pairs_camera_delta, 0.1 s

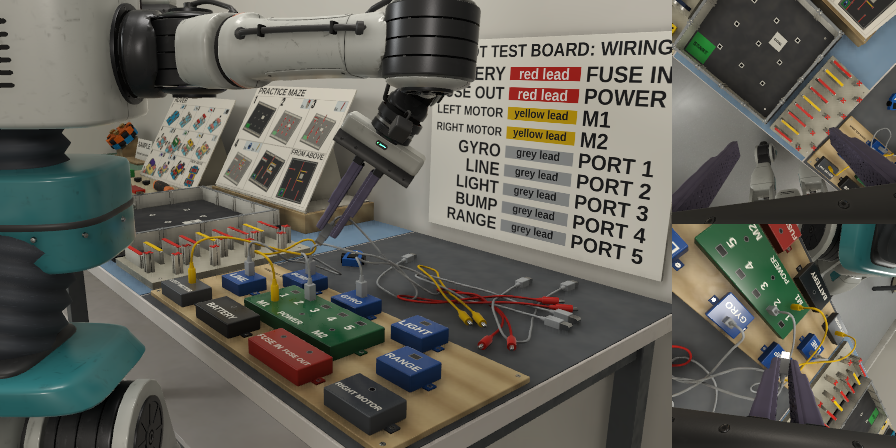R -8 2 953, -52 79 32, -83 -55 4, 13. L -353 -256 1137, 1 97 25, 100 1 -4, 128. Base. Camera 364, 0 -97 -25

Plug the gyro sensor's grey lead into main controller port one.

R: position x=-9 y=+0 z=-6 rotation rx=+7.1 ry=-21.8 rz=-5.8 grip=-13 | L: position x=+0 y=+0 z=+0
